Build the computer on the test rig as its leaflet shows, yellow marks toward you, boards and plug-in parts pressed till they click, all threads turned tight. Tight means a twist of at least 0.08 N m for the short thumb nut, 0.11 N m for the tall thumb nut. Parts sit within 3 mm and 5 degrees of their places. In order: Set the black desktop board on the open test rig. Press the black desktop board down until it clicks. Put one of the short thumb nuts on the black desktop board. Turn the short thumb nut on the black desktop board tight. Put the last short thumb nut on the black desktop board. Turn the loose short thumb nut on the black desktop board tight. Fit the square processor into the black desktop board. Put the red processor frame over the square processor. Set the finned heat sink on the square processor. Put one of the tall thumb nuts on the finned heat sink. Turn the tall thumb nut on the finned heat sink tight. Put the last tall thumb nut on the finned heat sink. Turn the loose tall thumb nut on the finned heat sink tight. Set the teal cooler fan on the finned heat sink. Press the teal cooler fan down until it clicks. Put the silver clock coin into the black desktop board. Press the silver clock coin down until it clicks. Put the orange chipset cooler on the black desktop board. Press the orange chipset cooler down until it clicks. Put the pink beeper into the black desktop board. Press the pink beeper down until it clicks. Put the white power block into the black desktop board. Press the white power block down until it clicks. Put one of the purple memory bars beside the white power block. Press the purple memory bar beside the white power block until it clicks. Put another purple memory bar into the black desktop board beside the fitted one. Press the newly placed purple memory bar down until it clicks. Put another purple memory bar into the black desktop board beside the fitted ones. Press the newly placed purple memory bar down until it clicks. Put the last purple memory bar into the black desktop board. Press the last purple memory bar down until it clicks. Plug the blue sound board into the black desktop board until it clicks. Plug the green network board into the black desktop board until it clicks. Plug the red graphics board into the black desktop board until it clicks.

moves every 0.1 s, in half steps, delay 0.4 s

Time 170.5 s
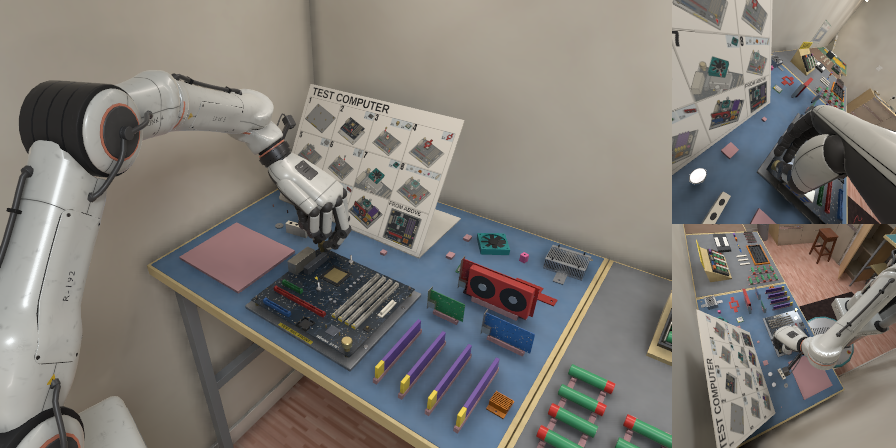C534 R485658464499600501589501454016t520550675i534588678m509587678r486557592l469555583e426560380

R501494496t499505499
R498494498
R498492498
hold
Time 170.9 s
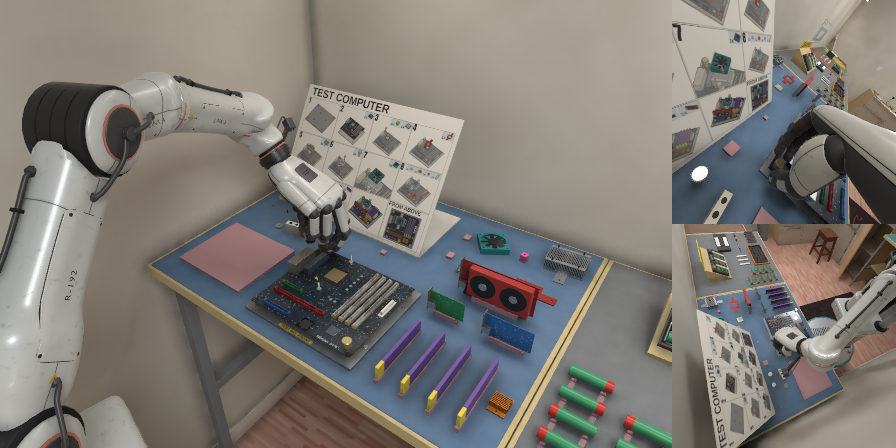C534 R485659464499600500589501454025t522541677i534588678m509588678r486557594l470555584e426560380

hold
hold
hold
Rt500501500i500498500m500498500
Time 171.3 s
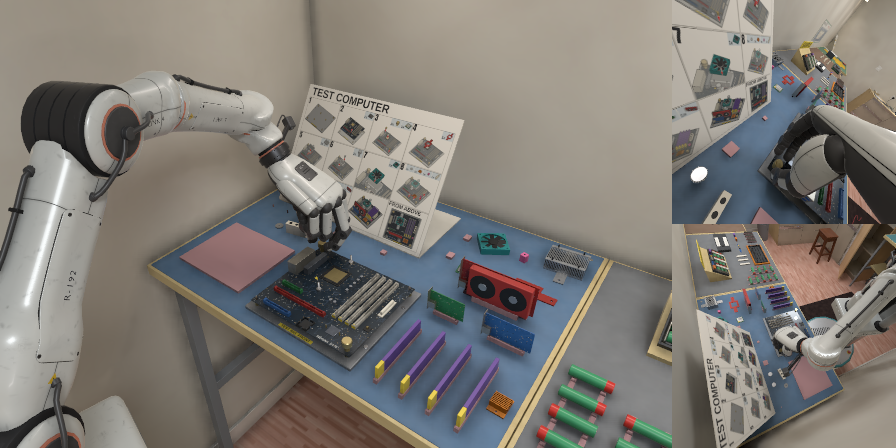C534 R484658464499600500589501454022t522545676i534588678m509588678r486557594l470555584e426559380

R500498498500498500500t500503500i500499500m500499500r500500499
R500500498500488500500t501511497i499495498m500495498r500501497l500501498
R498498498500472498500t500501500i500499500m500499500r500501500l500500501
R499496496500444498500t500506498i500496499m500496499r500500498l500500499
R501496496500420500500t500502500i500499500m500499500r500500497l501500498
R499498496500410500500l501501497
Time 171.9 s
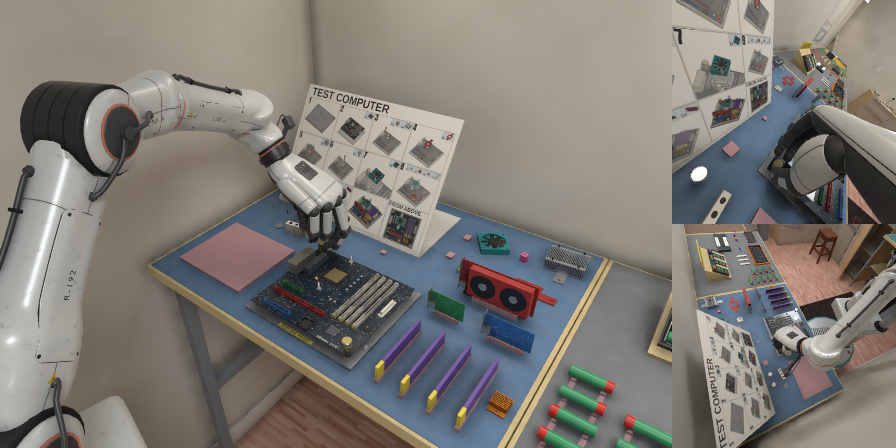C534 R485659464499600500590501457016t522549676i533586677m509586677r486557593l470556584e426559379

R499500496502410498500r500501497l501501497
R499500494502416500500t498496501i501502501m500502501r500500503l500500503
R499500494502428500500t498495501r500500503l500500503
R501498496504438501500t498495501r500500503
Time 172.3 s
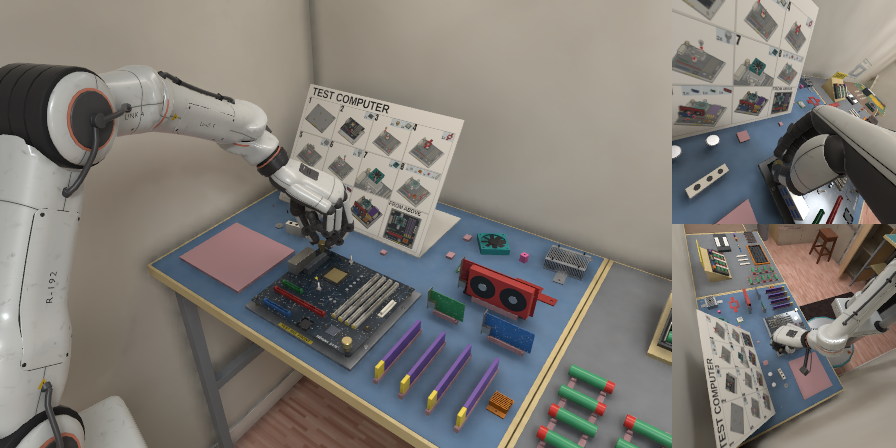C534 R485659464500600499600500509011t523551676i533583677m509584677r486557590l470556582e424549367

R501498496504448501500t499499500r500500502l500499501
R501496494502458500500
R501498496502464500500
R501498496502466500500t499498501
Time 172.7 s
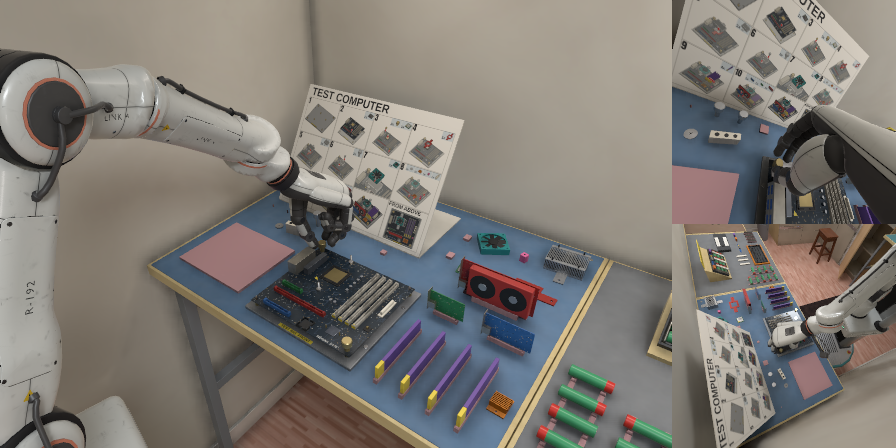C534 R484659464500600499579501562016t522547676i534585678m509585678r486558592l470556584e425544357

R501498496502470500500
R501498496502472500500
R501498496502472502500
R501498496502472502500
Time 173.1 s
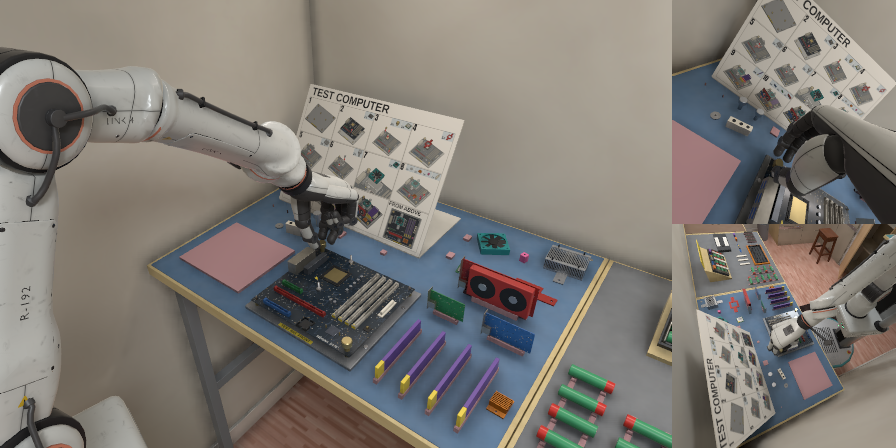C534 R484659464500600499557501582016t521548676i534585678m509585678r486557594l469555585e427544354

R501498496502470502500
R501498496502466500500
R500498498500460500500
R500498498500454502500
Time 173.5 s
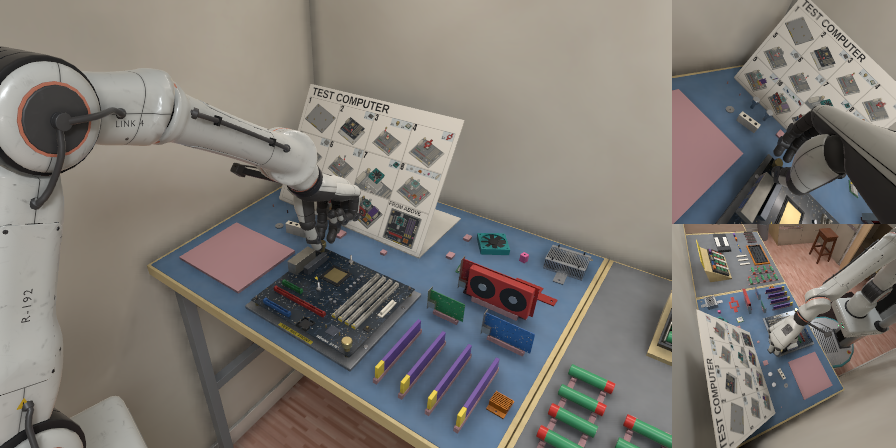C534 R484659463500600499538500592016t521547677i534585678m509585678r486557594l469555585e429544354

R502498498502446502500
R505500497502440502500
R503502497502430502500t497498500
R503506497500416502500t497497500
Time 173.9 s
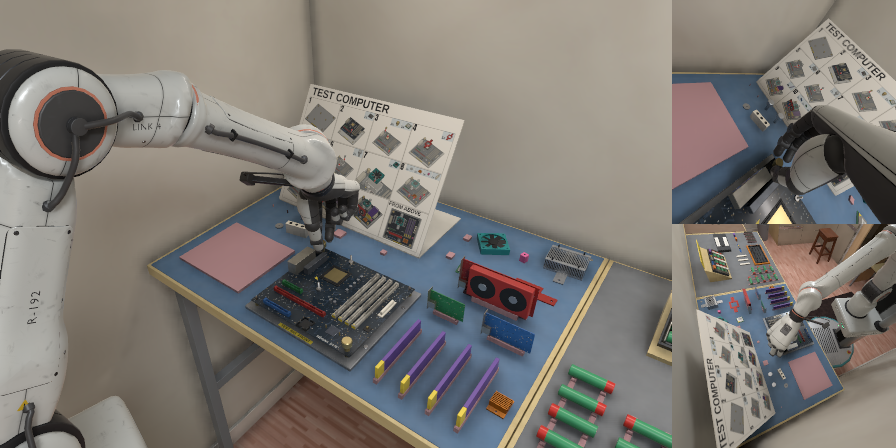C534 R484659464500600499509501600016t524547677i534585678m509585678r486557594l469555585e433546356

R503506497500436502500
R503504497502474502500
Rt501500500
R501496496500500502500t501501500
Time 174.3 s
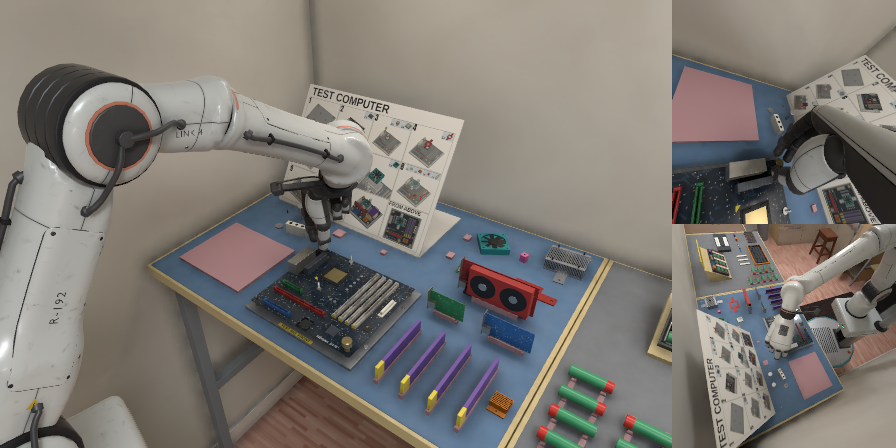C534 R484659464501600500457500590015t523549676i534585678m509585678r486557594l469555585e443553363

hold
Rt501501500
hold
hold
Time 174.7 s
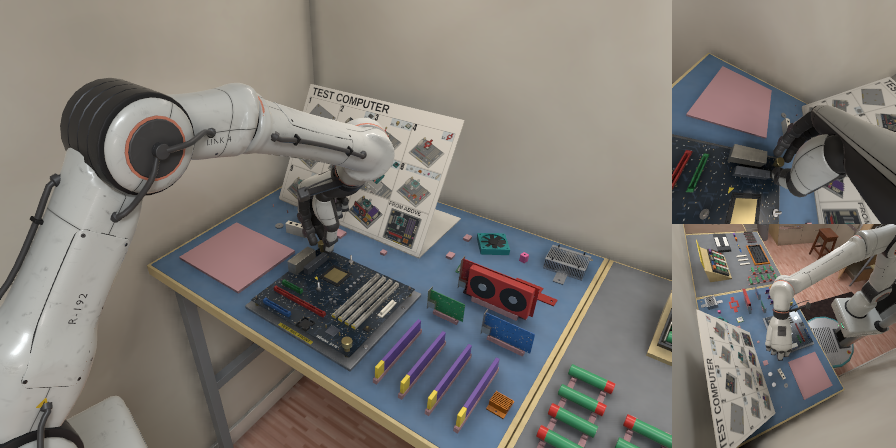C534 R485660463500600500447499585018t520546677i534585678m509585678r486557594l469555585e446555365

Rt500504500i500497500m500497500
R498498498500504500500t500505500i500496500m500495500
R498498498500510500500t500505500i500495500
R498498498500520500500t500505500i499498500m500500501
R500498498500546500500t501505498i499498499m500498499r500500499
R500498498500570500500t502515495i498494498m499493497r500500496l501501497
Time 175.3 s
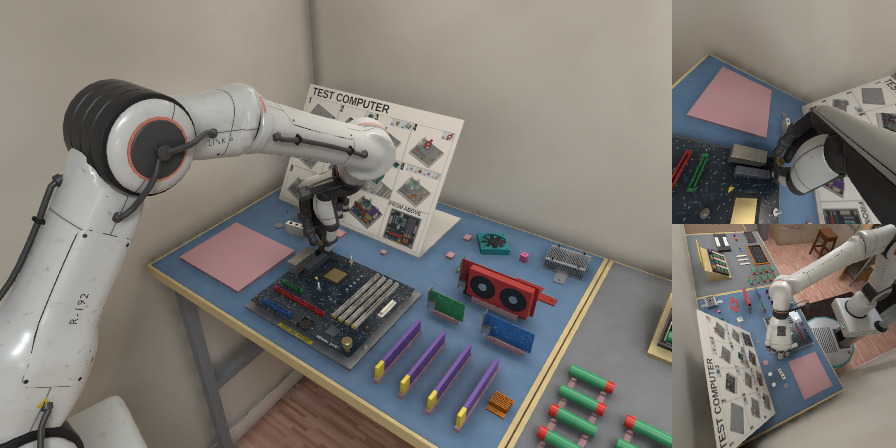C534 R485660464499600500447500585013t521549677i534584678m509584678r486557594l469555585e446556365

R498496498502574498500t503523491i498489496m499488494l501501496
R498496500502568498500t505524491i497487495r500500496
R498496500502558498500t509524491i497487495m500490495r500500496l501501496
R500494500501550496500r500500496
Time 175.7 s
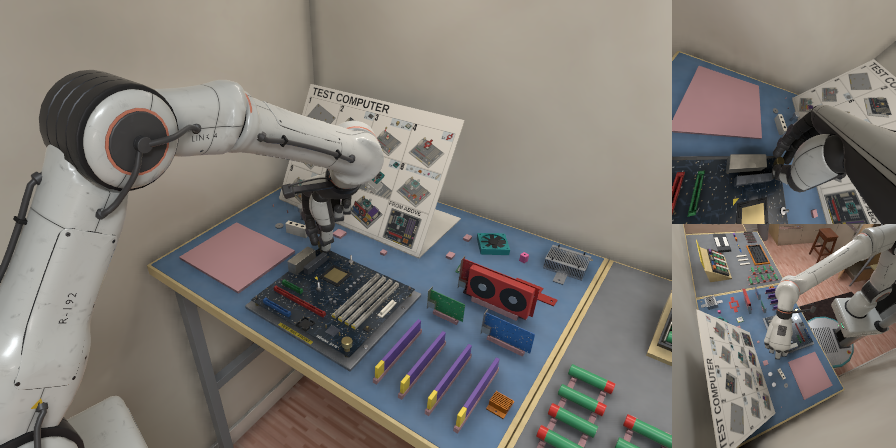C534 R485660463498600499478501597008t519552676i534582678m509581678r486557593l470555584e440550360

R500494500501542496500t512523492r500501496l501501497
R500494500500536498500t513523492m499489495r500501496l500501497
R500494500500532498500
R502494500500530498500t515523492r499501496l500501497
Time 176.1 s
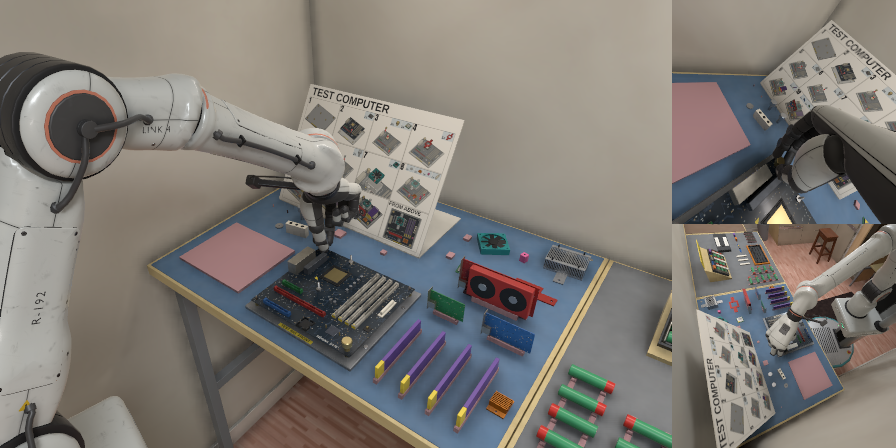C534 R484660463498600500522500597004t515555675i534580677m509580677r486557587l470557578e432545355

R502494500500528498500
R502494500500528498500t518523492i497489496r499501497l500501497
R502494500500530500500
R500494500500532500500t521523492r500502498
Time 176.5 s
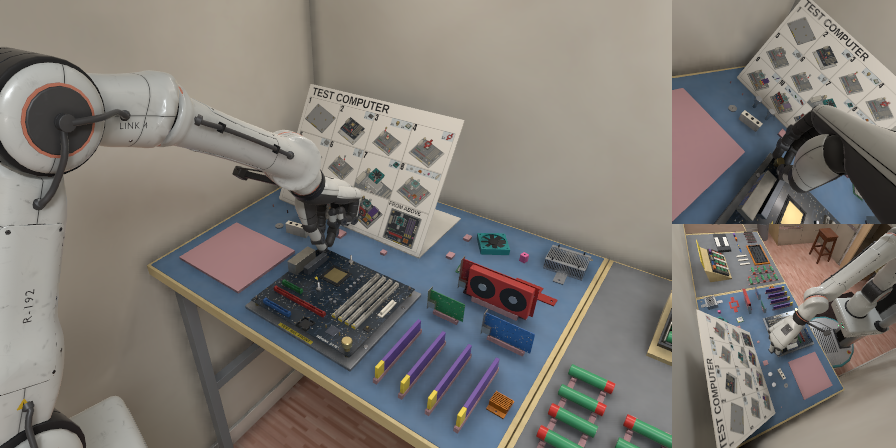C534 R484660463499600500546501589002t512555675i534579677m508579677r486558583l470558575e429544354

R500496500500538500500
R500496502498544500500t522523492i496487495r500502499
R500496502498554500500
R500496502498566498500
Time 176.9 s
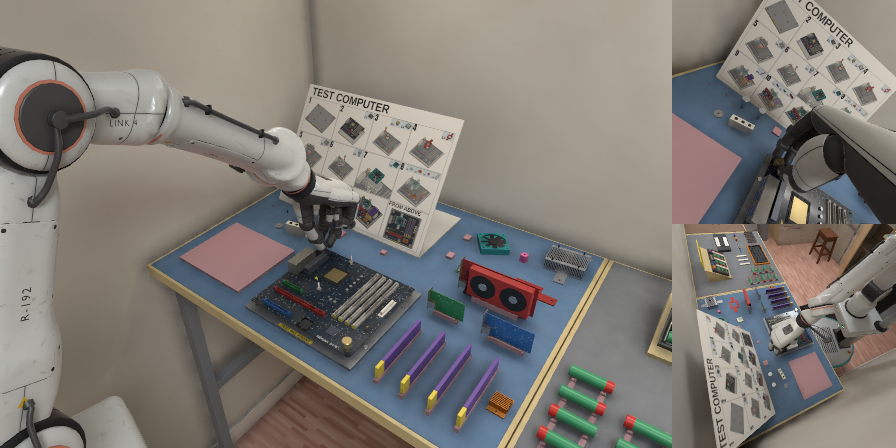C534 R484660463498600500564501577001t512556674i534579677m508577676r486559580l469559572e427544355

R500498502498576498500i496485494m500494498
R500498502498586498500
R500502502498590500500t511521493i497487496m500493498
R499506504498592500500t509518494i498491497m499493497
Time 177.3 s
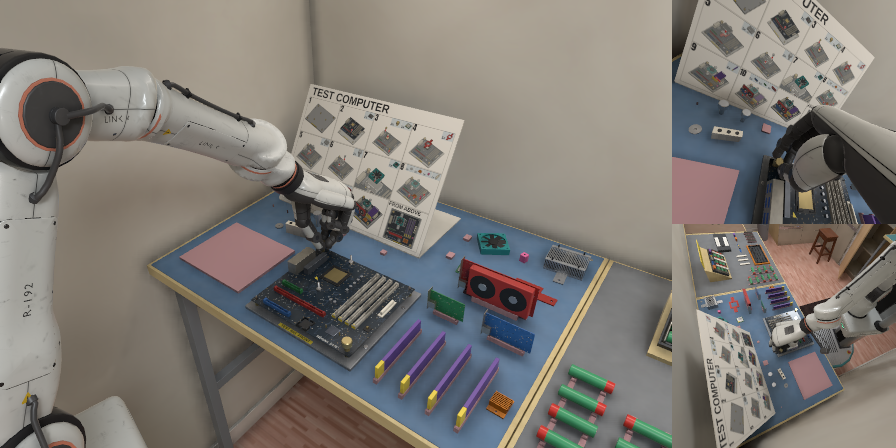C534 R485660463498600500588501547000t512558674i534580678m508575675r486561579l469559572e425545359

R500512500496590501500t505516494
R500512500496568501500t507517494i499495498
R500512498498532502500t508517494m500491496
hold
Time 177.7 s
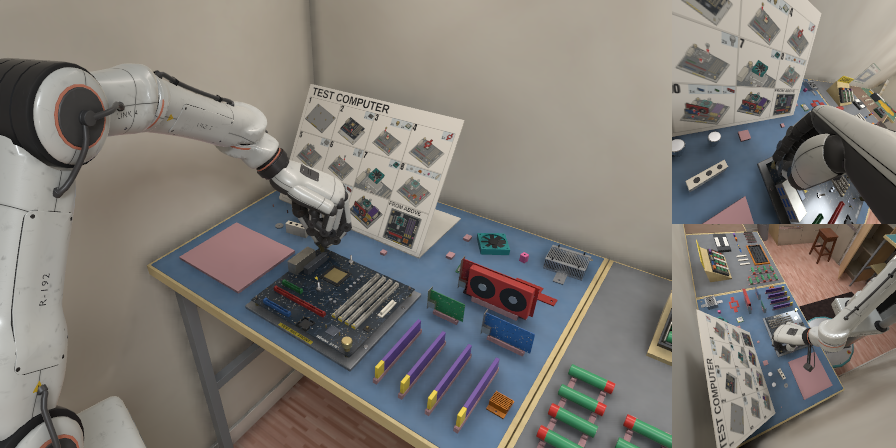C534 R485658463500600502598501482000t517561674i532572676m509576677r486561579l469559572e425553372

R500512498
hold
R500508498t507513495i499497498m500493496r500500501l500500501
R500502498t506500499i500504500m500501498r500499502l501499502
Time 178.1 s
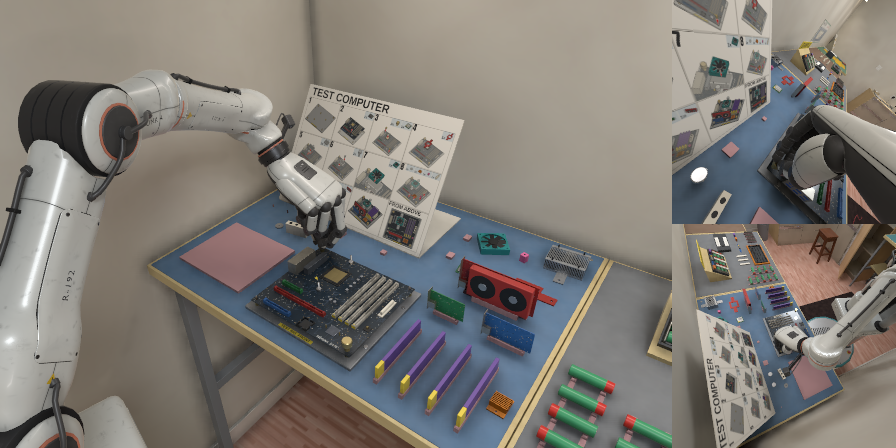C534 R484658464500600501588501453000t516562673i533572676m508577677r486561579l469559572e426559380

R500498498t506487503i501512502m500508501r500497508l501498506
Rt505483504i501513503m500510502r500497512l501497510
Rt502483504r500498510
Rt500489501r500499506l501499505
R499492496t500498500i500501500l500500502
R501486496l500500502
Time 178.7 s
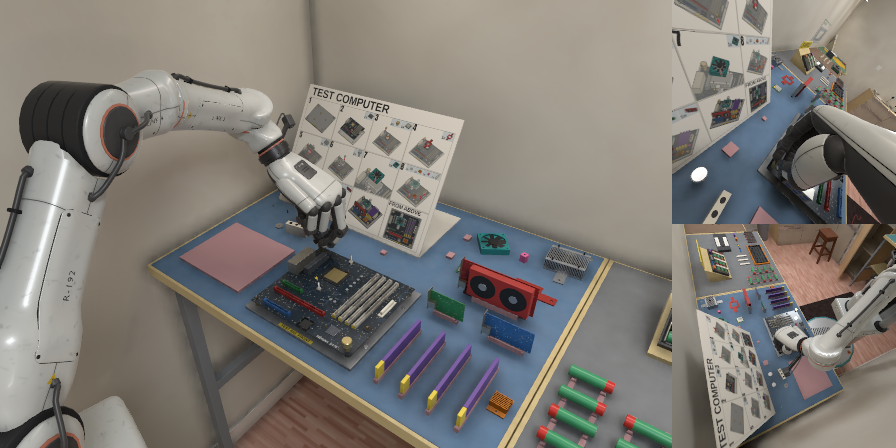C534 R484658464499600501589501454003t521557674i533581677m508582677r486558585l469557577e426559380

R500484498t500503500r500500501
R500486498
R498488498
hold
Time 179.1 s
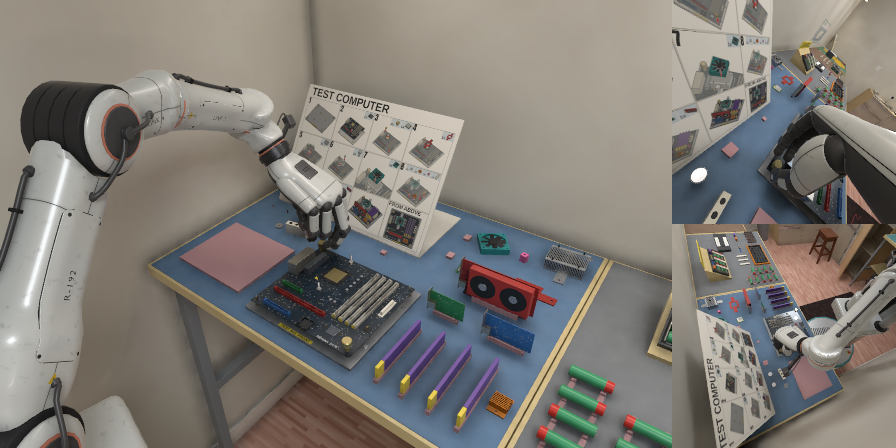C534 R484657464499600500588501453022t522544677i534587678m509587678r486557593l470556584e426559380

hold
hold
hold
hold
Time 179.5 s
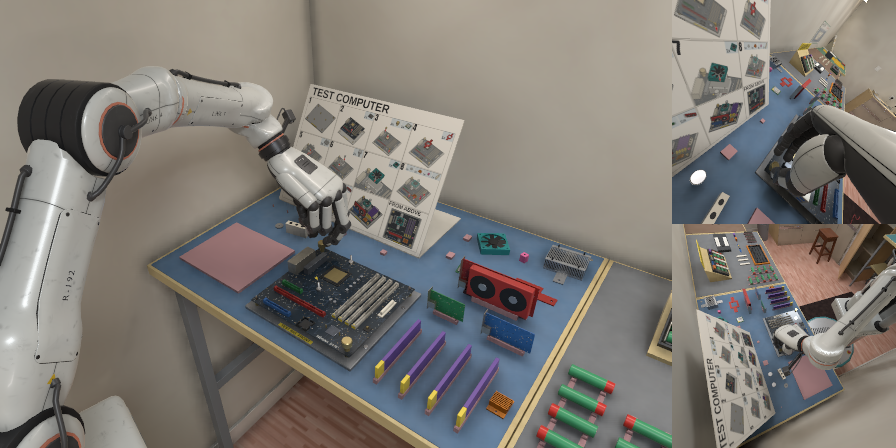C534 R484655464499600500589501453020t522546677i534587678m509587678r486557594l469556585e426559379

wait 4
R500500498500494500500t500501500i500499500m500499500
R500500498500488500500
R498500498500486500500
R498498498500486500500
R498498498500486498500
R500498498502486498500
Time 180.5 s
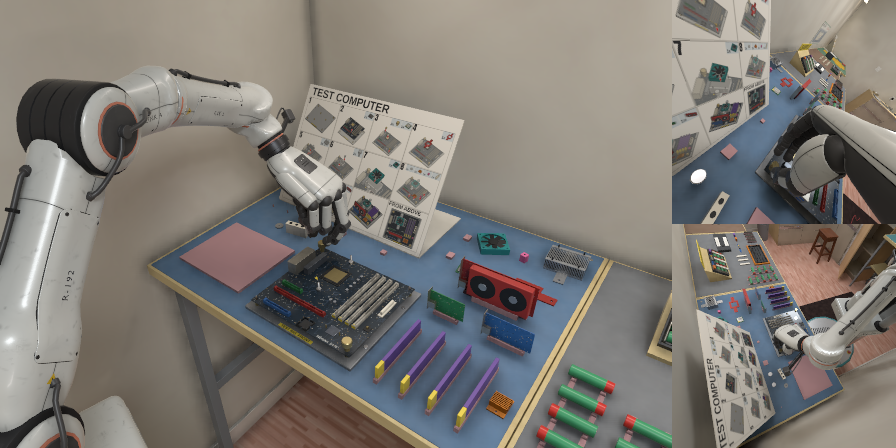C534 R484655464499600500590501456019t522546677i534586678m509587678r486557594l469556585e426558378

R498500498500484500500
R501500496500484500500
R498498498500486500500
R498498498502486500500
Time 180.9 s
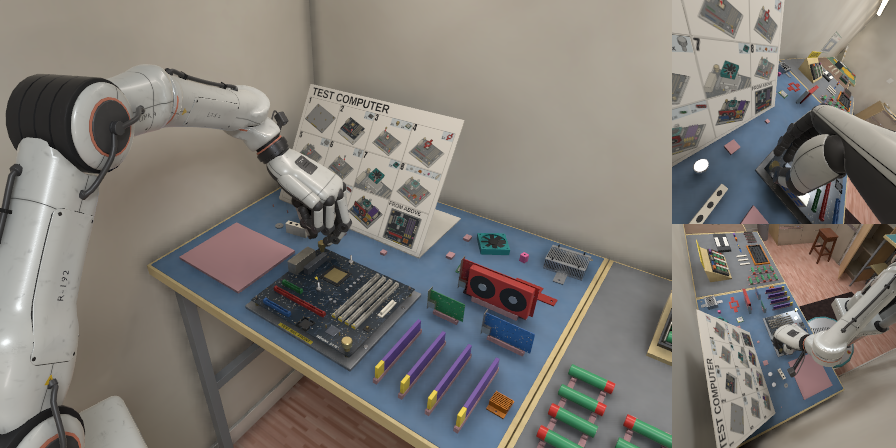C534 R484655464500600500594500466018t522547677i534586678m509586678r486557594l469556585e425555376

R498500498502486500500
R501500496500486500500
R500500498500484498500
R500500498500484498500
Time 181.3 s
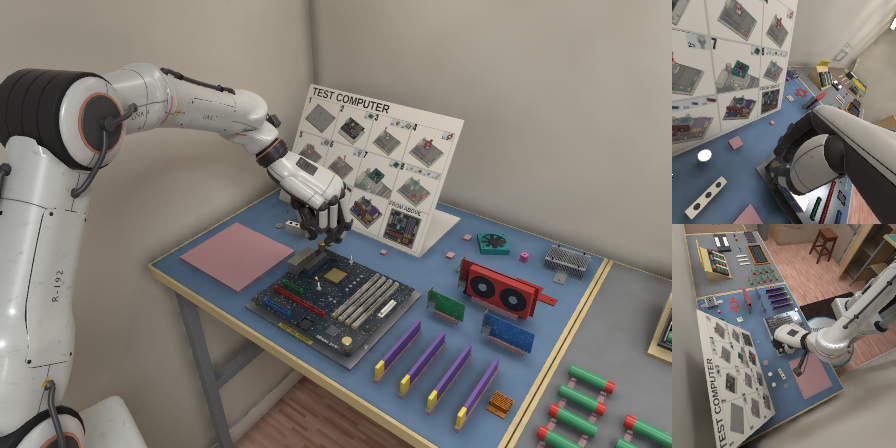C534 R484656464499600500597500477018t522547677i534586678m509586678r486557594l469556585e424553373

R499498496500486500500
R499498496502486500500
R500500498502486500500
R500500498500486500500
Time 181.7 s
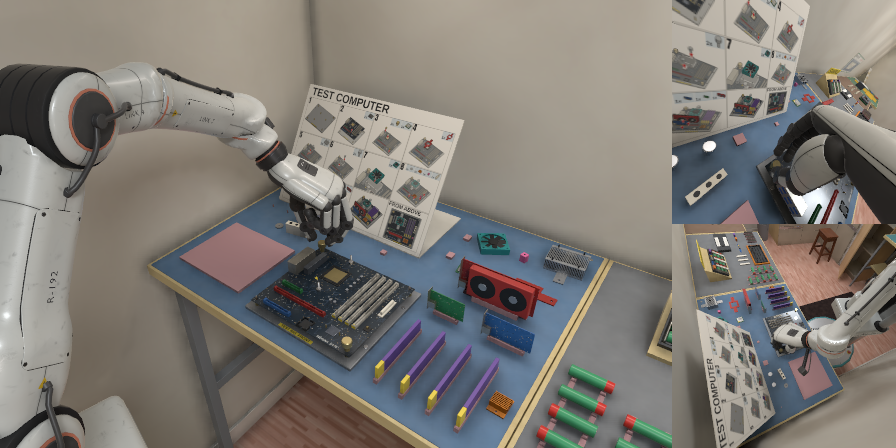C534 R484656464500600500599500489018t522547677i534586678m509586678r486557594l469556585e424551370

R498498498500484500500
R498498498500484500500
R498500498502486500500
R498500498502486500500
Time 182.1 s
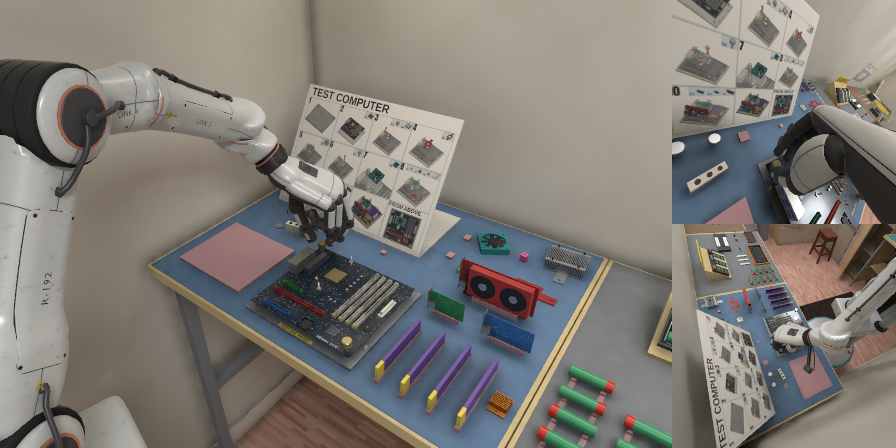C534 R484657464500600500600500500018t522547677i534586678m509586678r486557594l469556585e424550368

R499498496500486498500
R500498498500486498500
R500500498500484500500
R500500498500486500500
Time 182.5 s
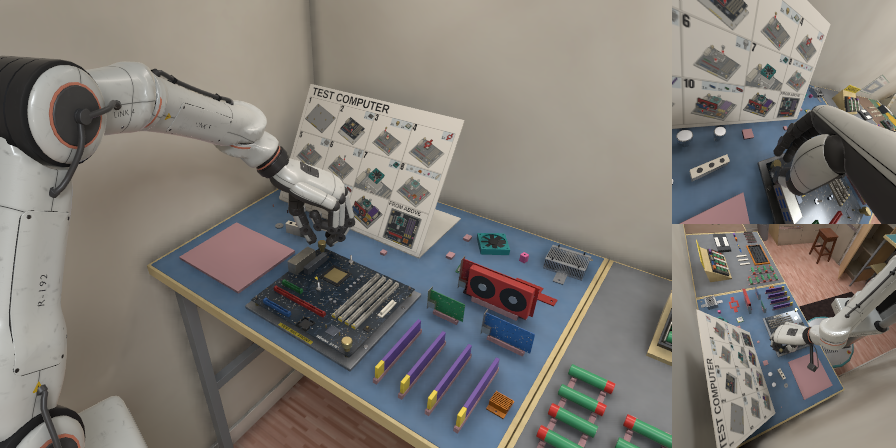C534 R484657464499600500599501512018t522547677i534586678m509586678r486557594l469556585e424548365

R500504498502486500500
R498510498502488500500
R499512496500492500500
R498508498500494500500
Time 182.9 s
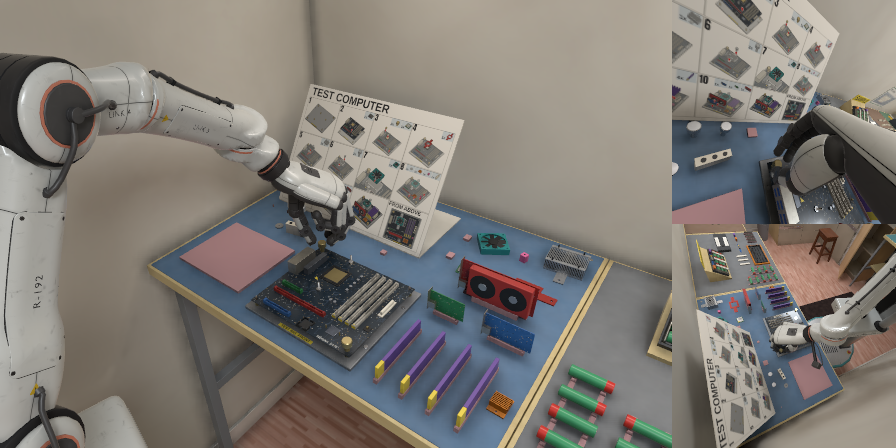C534 R484658464500600499597500523018t522547677i534586678m509586678r486557594l469556585e424547363

hold
R501500496
hold
hold
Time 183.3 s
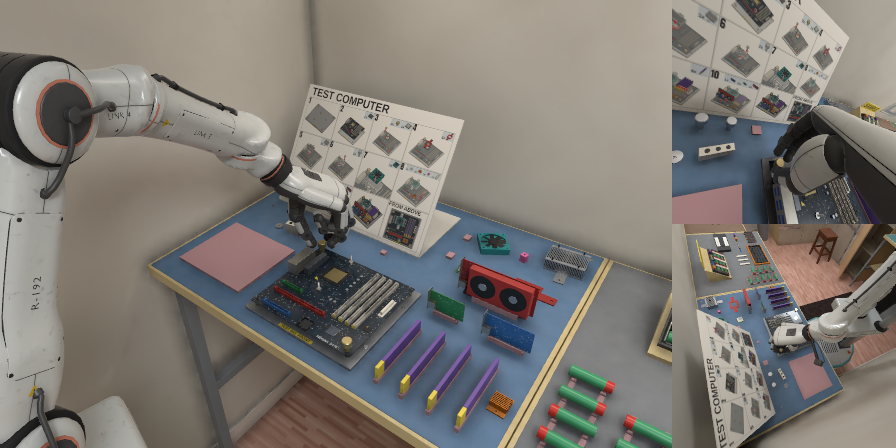C534 R484660464500600499595500531018t522547677i534586678m509586678r486557594l469556585e424547363

Rt499503500i500496500m500497500
R498498498500502500500t499505500i500494500m500495500
R498498498500510500500t500506500i500494500m500495500
R500498498502520500500t500501500i500494500m500495500
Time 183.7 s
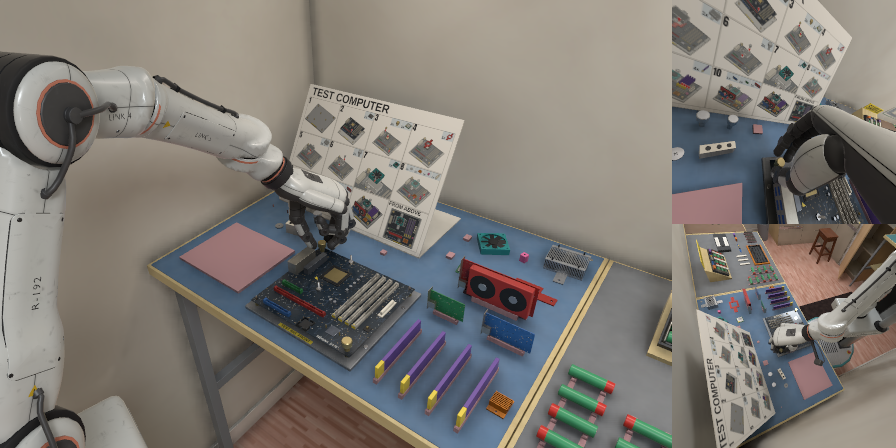C534 R484660464500600500595500532018t522547677i534586678m509586678r486557594l469556585e424547362

R500498498500548500500t501505498i499497499m500498499
R500498500500574500500t502516495i498493497m500494497r500501496l501500497
R500500500500586500500t503525491i497490495m500491494r500500496l501501496
R502498498498580500500t505527490i498489495m499488494r500500496
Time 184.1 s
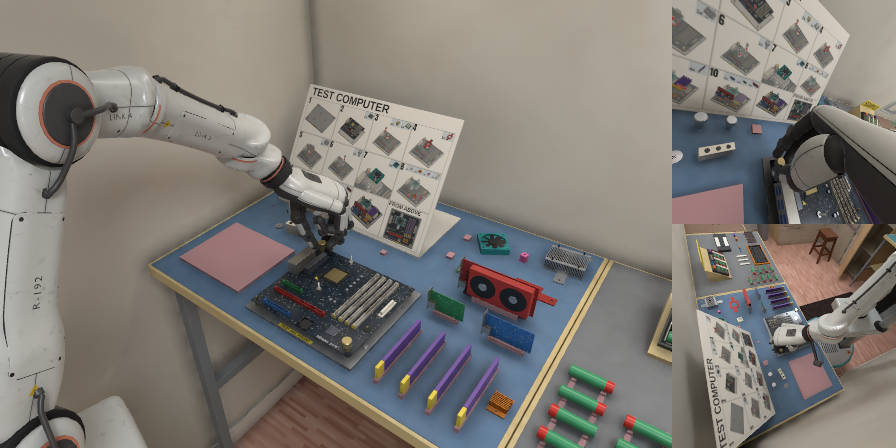C534 R484660464500600500597500524010t521550677i534580679m509582679r486557594l469556585e424547364

R500498498498552500500i498489496m499487494r500500496l501501496
Rt509526491r500500496
Rt511525491m500486494r500501496l501501497
Rr500501496l500501497
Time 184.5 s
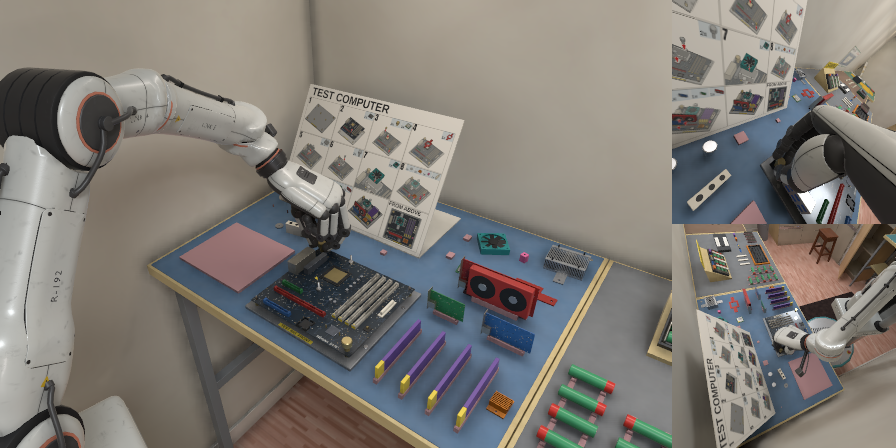C534 R484660464500600501594500466005t516552676i534577677m509582678r486557590l470556581e425557378

Rt508519494i497493497m499489495
Rt502507498i499497499m499496498r500499501l500499501
R500498498t499500500i500501500m499500500l500499502
Rt500499500m500501500r500500502
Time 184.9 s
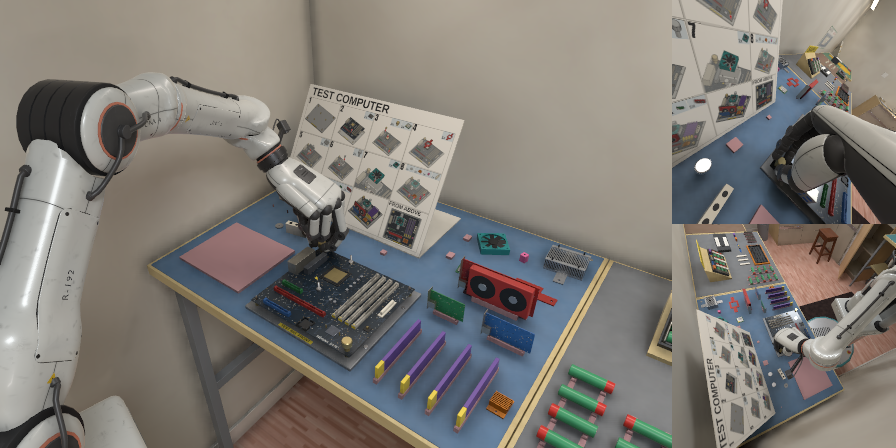C534 R484660464500600500591500459005t516553676i534577677m509582678r486558586l470557577e426559380

R501496496t501499500i500502500m500502500
R501486496t501498500i500502500m500502500
R498476498t502496500i500507500m500505500r500500502l501500501
R498472498t504495500i500508500m500503500r500500503l501499503
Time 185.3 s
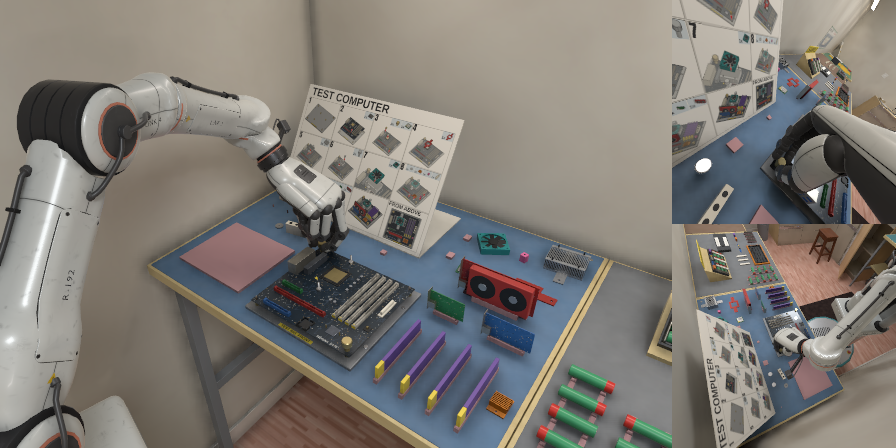C534 R484660464500600500591500459008t515551676i535578678m508583678r487557586l470557578e426559380

R498478498t504497500i499506500l501498504
R500488498r499500503l500498504
Rr499500503l500500503
Rt501500501r499500503l500500502
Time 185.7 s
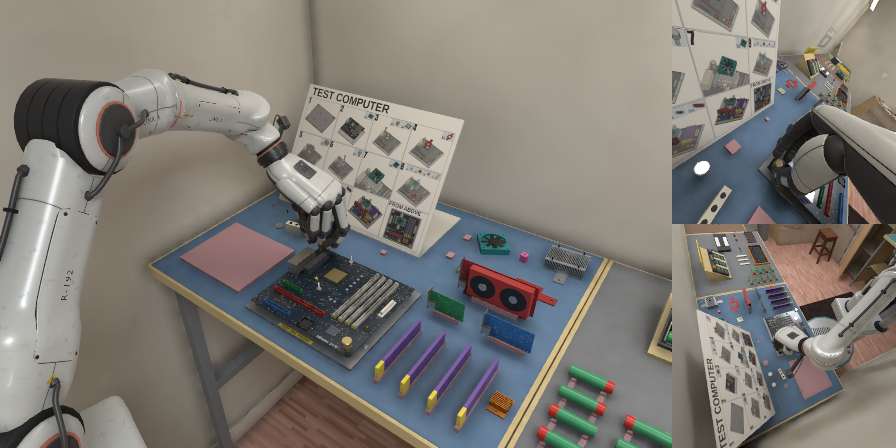C534 R484657464500600500591500459018t518547676i535585678m508587678r487557588l470557579e425558379

Rr500500503
R498496498l500500501
R498484498t501500500
R500468498
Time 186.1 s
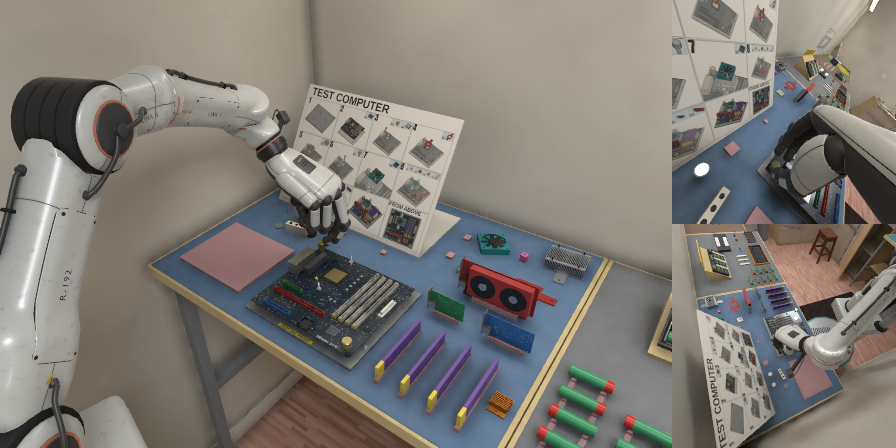C534 R484655464500600500591500459020t520546676i534587678m508587678r486557592l470555584e425558378

R501454496
R501448496
R498456498
R498472498
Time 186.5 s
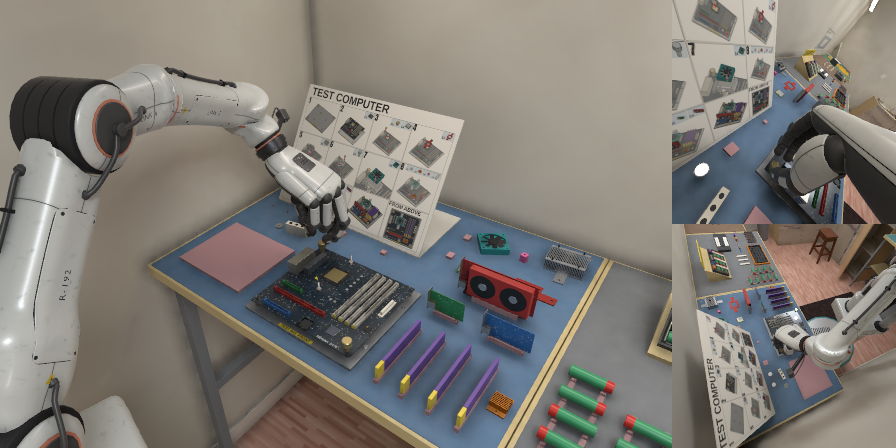C534 R484652464500600500591500459020t521546677i534587678m508587678r486557594l469555585e425557378

R500484498
hold
hold
R498498498
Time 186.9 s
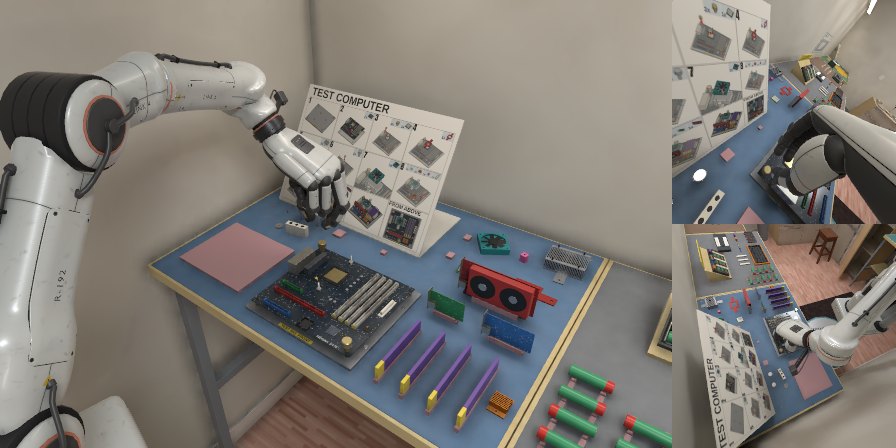C534 R484643464500600500591500459020t521546677i534587678m508587678r486557594l469555585e425555376

hold
B503496500
B507489500
B512480500
B517472500
B522464500
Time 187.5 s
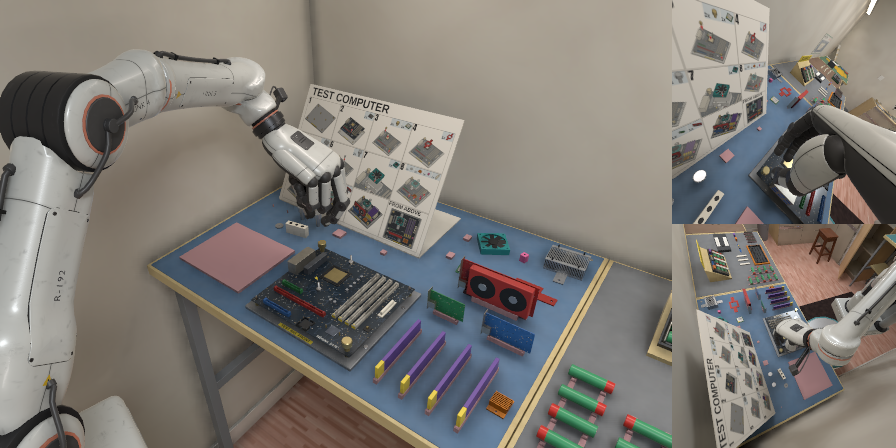C534 R484643464500600500591500459020t521546677i534587678m508587678r486557594l469555585e425555375

B526458500
B528453499
B531449499
B533446500
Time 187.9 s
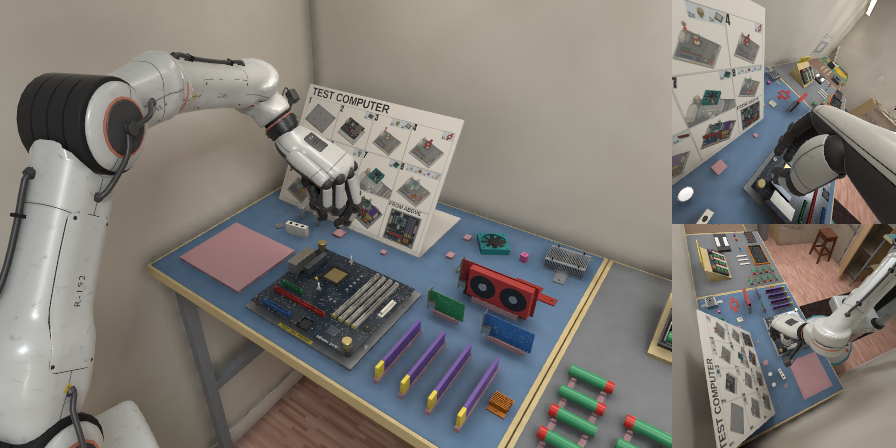C534 R495643460500600500591500459020t521546677i534587678m508587678r486557594l469555585e438555371

B534443500
B535442499
B535442499
B534443500
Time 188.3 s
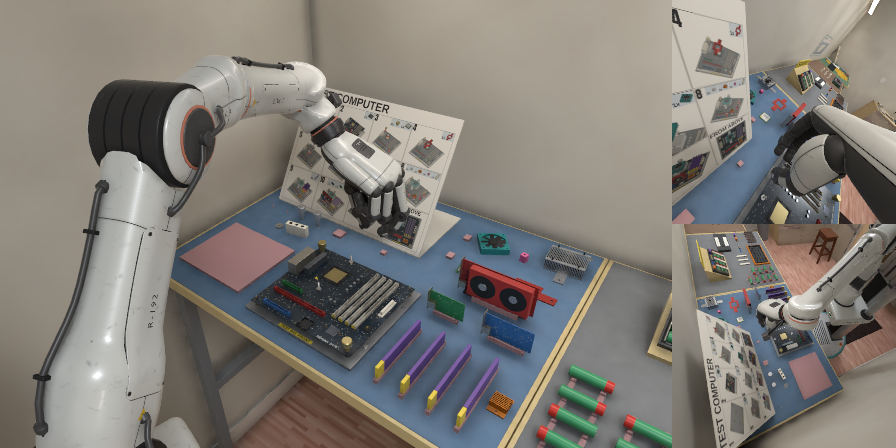C534 R518643451500600500591500459020t521546677i534587678m508587678r486557594l469555585e462555362

B533445500
B530451500
B528455500
B525459499
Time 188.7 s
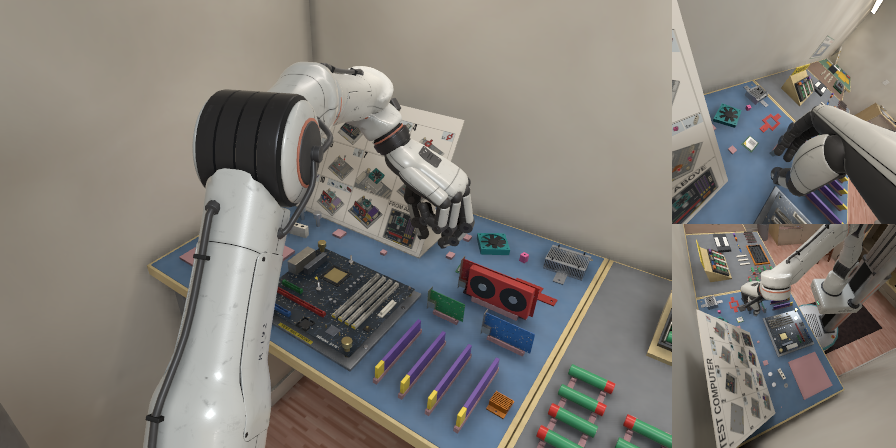C534 R546643441500600500591500459020t521546677i534587678m508587678r486557594l469555585e490555351

B521466499
B516473500
B511481500
B506489500
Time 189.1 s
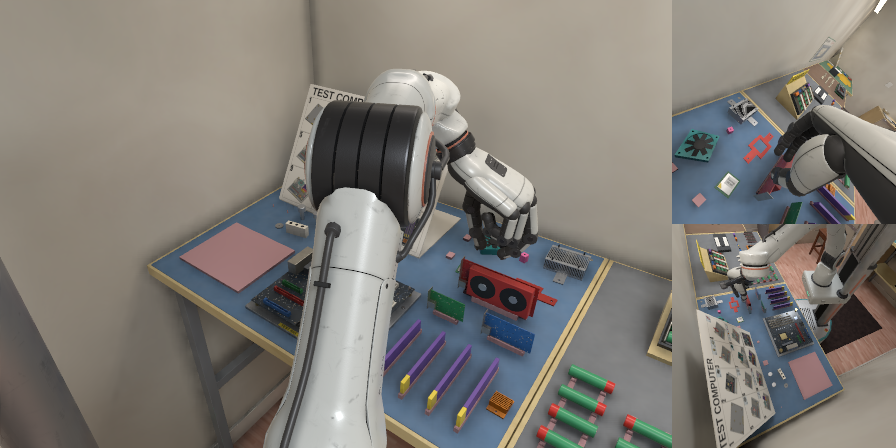C534 R570643432500600500591500459020t521546677i534587678m508587678r486557594l469555585e512555343

hold
hold
hold
hold
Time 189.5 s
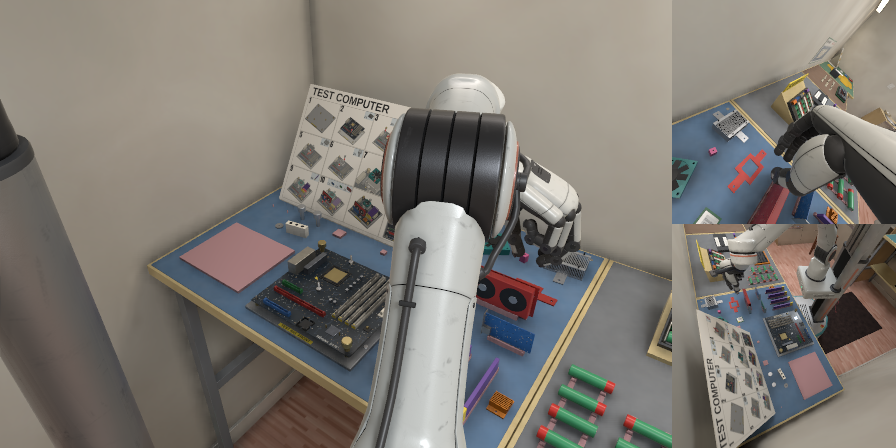C534 R582643427500600500591500459020t521546677i534587678m508587678r486557594l469555585e522555339

hold
Rt500499500i500502501
Rt500489502i500514504m500491493
Rt499469503i497535504m499476471
